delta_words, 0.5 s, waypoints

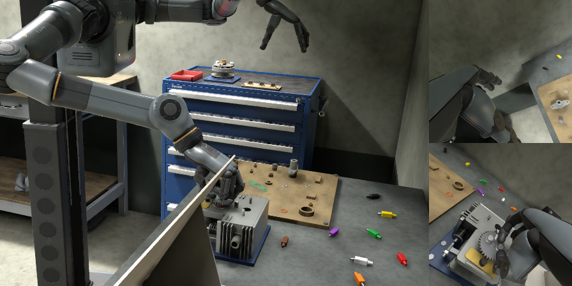R 29 435 910, 5 100 1, 95 -4 -30, 3, tips 16 33 107, 25 60 109, 6 44 66, -13 41 59. L 210 159 1391, 0 100 0, -100 0 9, 96, tips 17 13 122, 29 -106 123, 6 -107 125, -18 -107 121. Base. Camera 522, 1 32 95, 100 -4 0

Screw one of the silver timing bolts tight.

R right 2 up 2 near 1 ccw 23 tipright 1t501500500i500500500m500500509r500499507 L right 1 B500500500
